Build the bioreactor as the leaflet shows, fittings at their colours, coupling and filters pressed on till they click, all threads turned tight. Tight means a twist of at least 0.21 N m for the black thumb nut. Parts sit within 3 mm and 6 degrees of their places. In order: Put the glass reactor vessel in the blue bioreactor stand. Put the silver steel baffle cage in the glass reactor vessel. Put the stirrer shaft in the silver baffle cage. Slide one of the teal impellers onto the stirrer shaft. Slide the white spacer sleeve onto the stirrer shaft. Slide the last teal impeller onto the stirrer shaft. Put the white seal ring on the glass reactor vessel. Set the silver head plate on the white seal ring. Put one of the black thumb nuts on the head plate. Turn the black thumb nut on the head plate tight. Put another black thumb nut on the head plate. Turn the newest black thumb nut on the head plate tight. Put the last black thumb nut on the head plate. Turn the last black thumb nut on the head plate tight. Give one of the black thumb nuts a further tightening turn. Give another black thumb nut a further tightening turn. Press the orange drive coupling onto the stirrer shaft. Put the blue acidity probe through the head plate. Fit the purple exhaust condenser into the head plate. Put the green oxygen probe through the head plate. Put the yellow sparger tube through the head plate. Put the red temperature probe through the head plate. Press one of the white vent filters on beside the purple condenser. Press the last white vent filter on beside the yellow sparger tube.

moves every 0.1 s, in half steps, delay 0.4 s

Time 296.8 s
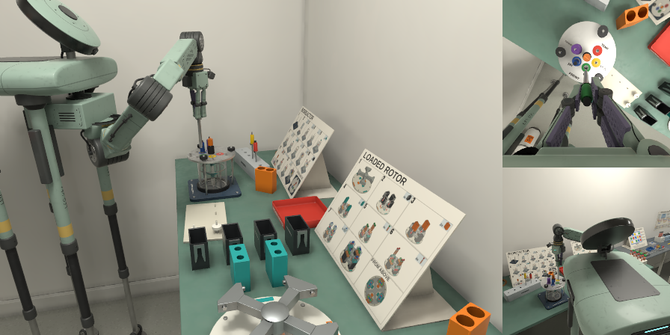C521 R453576589501600500570499428015e433546507

R500500500
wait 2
R506514506
R512528510
R510532510
R506528506
R502522502
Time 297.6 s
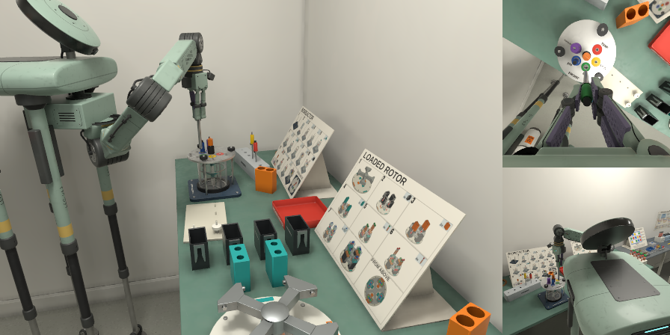C521 R453576589501600500570500428015e433546507

R500518500
R500514500
R500512500
R500508500
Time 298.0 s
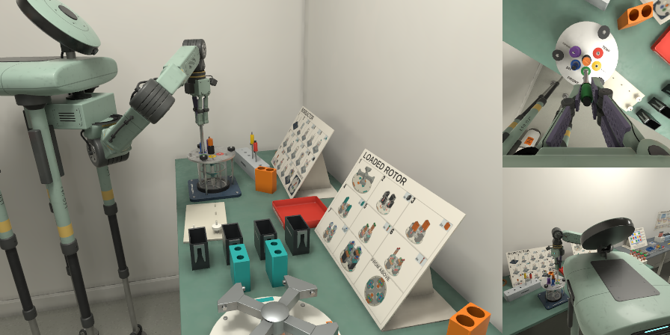C521 R455582591501600500570500428015e435548507

hold
hold
hold
R500520500
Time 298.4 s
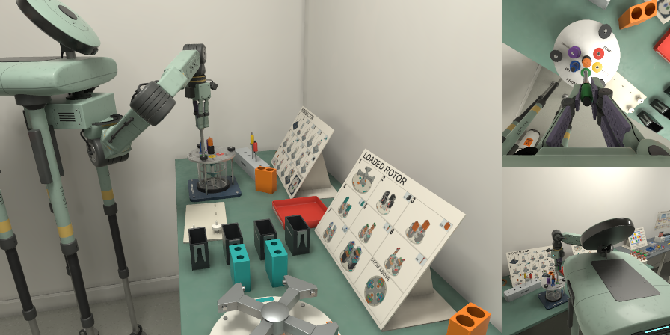C521 R455585591501600500570500428015e435549506

R500544500
R500564500
R500570502498502500500e516530492
R500572502e532552494
R500572502e534560494
